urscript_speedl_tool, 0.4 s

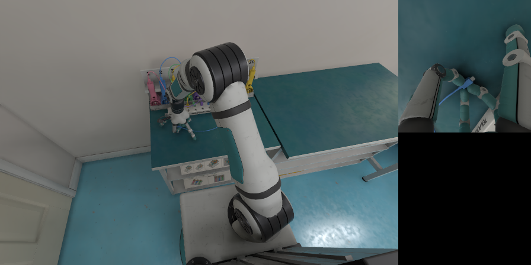R -103 754 543, 0 100 -1, 43 1 90, 11, tips 0 -14 132, 105 -34 136, 7 11 132, -8 11 132, -105 -34 136. Base. Head -10 56. Camera 756, 0 83 56, 100 0 0

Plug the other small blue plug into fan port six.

speedl(in_tool([-0.034, -0.045, -0.048, 0.00, 0.00, 0.00]), a=5)
rq_move(255)
set_thumb([0.000, -0.003, 0.003])
set_index([-0.013, 0.004, 0.008])
set_middle([0.002, 0.002, 0.002])
set_ring([0.000, 0.000, 0.000])
set_little([0.010, 0.003, 0.006])
set_base([0.000, 0.000, 0.000])
set_head([0.00, 0.00])
